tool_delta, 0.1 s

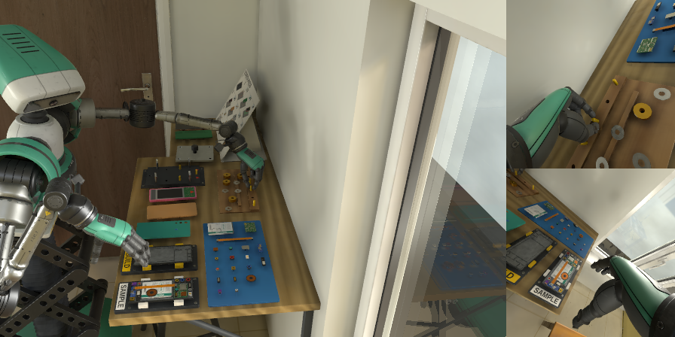R -297 732 871, 0 100 0, 99 0 14, 96, tips 15 -12 123, 21 106 124, 4 106 125, -13 107 122, -28 104 102. L 19 878 1462, 1 100 -2, -89 1 45, 3, tips 15 -33 124, 17 -58 126, 7 -44 65, -10 -41 59, -21 -41 53. Base. Camera 1761, 1 48 88, 100 -3 0

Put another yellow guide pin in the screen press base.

R500500500 L500500500500500500505t500502500i499495500m500500502r500500502l500500502 B500500500
